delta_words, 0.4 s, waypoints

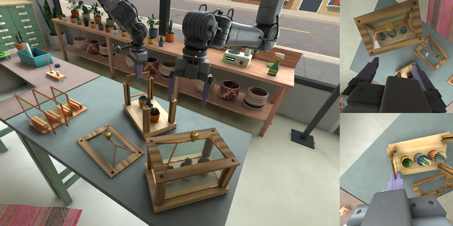R -124 411 818, 0 100 0, 52 0 -85, 3. L 79 310 478, -3 99 -16, -99 0 17, 94. Base. Camera 607, 5 61 79, 100 -8 0

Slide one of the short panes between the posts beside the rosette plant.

R left 1 down 38 tipaway 0 close 3 L right 0 B500500500
